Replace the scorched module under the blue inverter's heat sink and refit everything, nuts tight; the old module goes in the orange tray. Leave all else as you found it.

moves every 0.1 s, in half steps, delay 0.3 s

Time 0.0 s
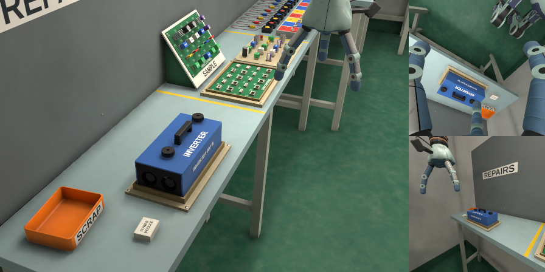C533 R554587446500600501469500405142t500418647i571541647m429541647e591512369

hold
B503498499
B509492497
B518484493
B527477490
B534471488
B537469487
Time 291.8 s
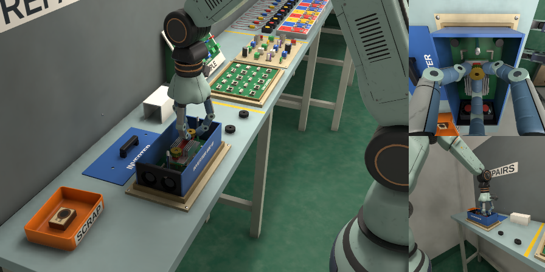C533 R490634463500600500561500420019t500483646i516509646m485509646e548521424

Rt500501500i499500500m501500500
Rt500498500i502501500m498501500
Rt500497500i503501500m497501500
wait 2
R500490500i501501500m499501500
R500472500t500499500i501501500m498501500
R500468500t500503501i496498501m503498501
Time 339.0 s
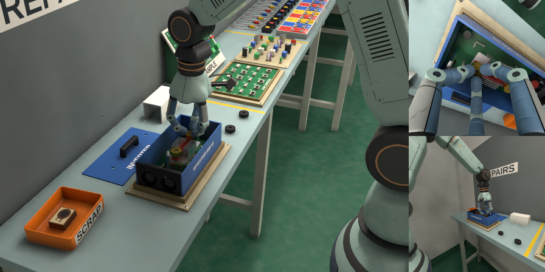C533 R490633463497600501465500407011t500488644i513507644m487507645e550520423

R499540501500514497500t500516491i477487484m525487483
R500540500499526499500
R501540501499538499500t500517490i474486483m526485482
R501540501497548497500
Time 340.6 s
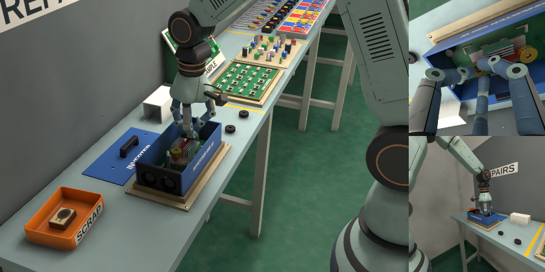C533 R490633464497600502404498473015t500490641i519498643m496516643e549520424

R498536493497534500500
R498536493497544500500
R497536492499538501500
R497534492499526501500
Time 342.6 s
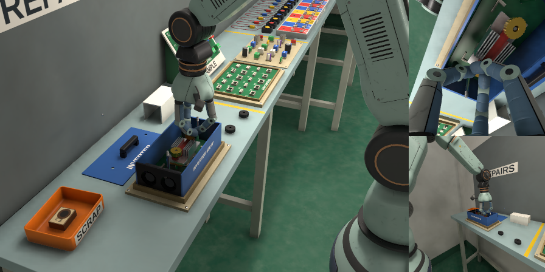C533 R491633464498600501406498534005t500491642i511491640m507504635e550520423

R485480463499506499500i504507503m491502503
R473492438497512497500i501504501
R470502429497512497500
R473508435499512499500t500499501
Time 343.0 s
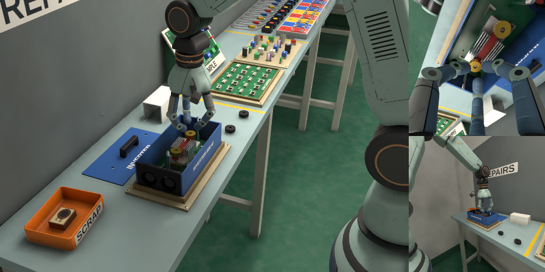C533 R489627461498600502406497535024t500480645i519508646m483511646e552519421

R484518458499508499500
R492524482t500499501
R497526497500500503500
R500522500503500506500
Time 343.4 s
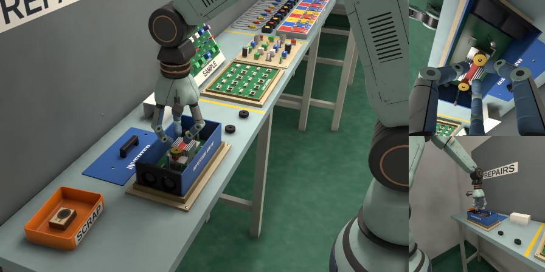C533 R483627447500600501410499543027t500479646i519511647m481511647e551519419

R501514499
hold
hold
Rt500506500i495497500m505497500
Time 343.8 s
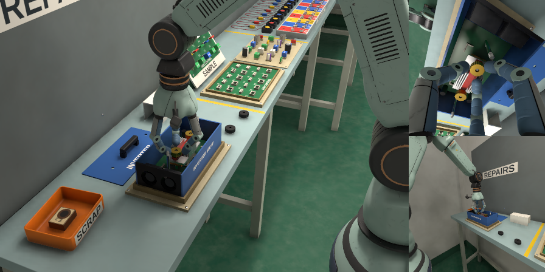C533 R482632446498600502410497544028t500478647i519511647m481511647e549519419

Rt500503499i497498499m503498499
Rt500511495i487492493m514492493
Rt500505500i496498500m505497500
Rt500499501i501501501m499501501
Rt500501500i496498498m504498498
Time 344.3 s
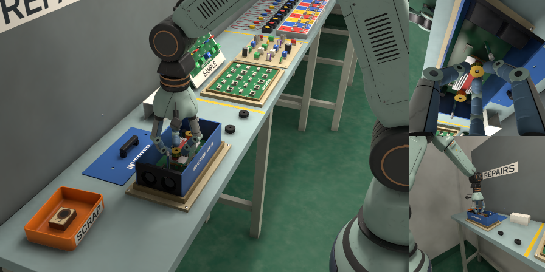C533 R482633446498600502410497544022t500482647i516509647m484510647e549519419

Rt500504498i492496496m507496496
Rt500506498i491495496m509495496
Rt500506498i490495496m510495496
Rt500505498i489494495m511494495
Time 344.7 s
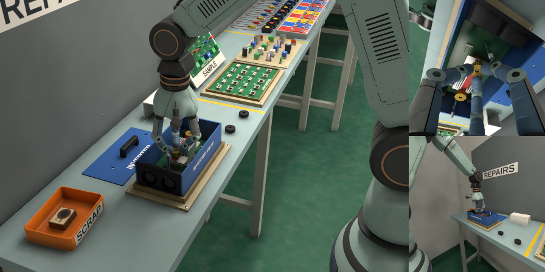C533 R482632446497600502410497544014t500485646i513508645m487507645e549519419

Rt500506497i488494494m512494494
Rt500507497i487493493m513493493
Rt500508496i486493492m514493492
Rt500509495i485492491m515492491
Ri484492491m516491491
Rt500510495i483491490m517491490
R501512501t500511494i482490489m518490489
R501518501t500512493i481490488m519490488
R501524501t500513493i480489487m520489487
R503530500
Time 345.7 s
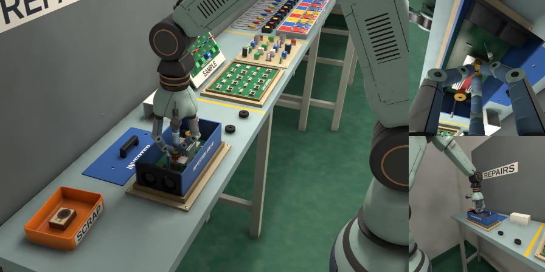C533 R482632446497600502410497544011t500488645i513506645m488506646e549519419

R503536500t500515492i478488486m522488486
R503540500499502499500i477488485m522488485
R501542501499514499500t500516491i476487484m523487484
R500542500500528497500i475487483m524486483
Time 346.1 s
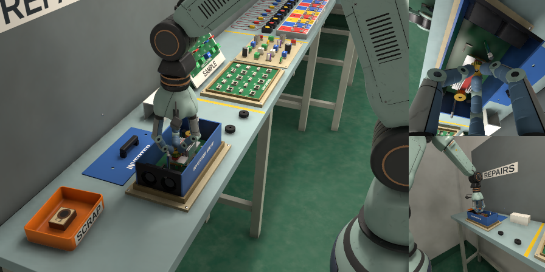C533 R482632446496600502410496544011t500488644i513506645m488507645e549519419

R500542500497540497500t500517490i474487482m524486482
R501542499497550497500t500518490i472487482m524485482
R500540497499556499500t500518490i471487481m524483481
R499540499499554499500t500519489i470487480m524482480
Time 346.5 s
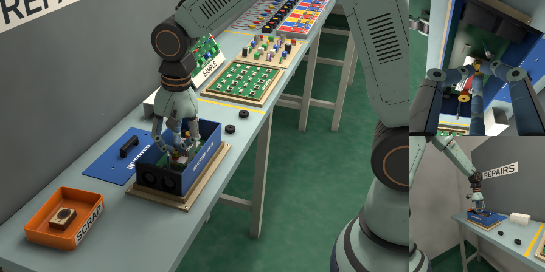C533 R482632446496600502417496556011t500488644i514505645m489508645e549519419

R496502502500490500500i469486479m525482479
hold
hold
hold
